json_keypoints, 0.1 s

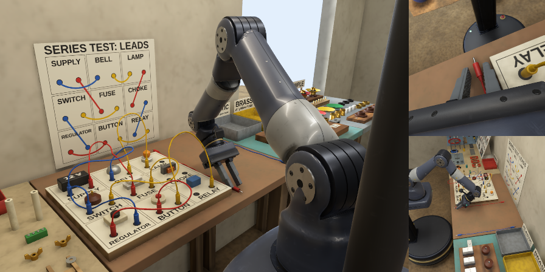R 399 -165 21, -70 8 -71, 11 99 0, 24. Base. Camera -123 463 467, 67 -65 -34, -70 -72 0
{"arm": {"points": [483.8, -174.5, 105.5, 397.0, -187.1, 20.7, 402.0, -143.4, 20.6]}, "base": [0.0, 0.0, 0.000]}

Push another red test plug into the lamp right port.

{"arm": {"points": [481.7, -174.1, 102.8, 395.0, -186.8, 17.9, 400.0, -143.2, 17.7]}}
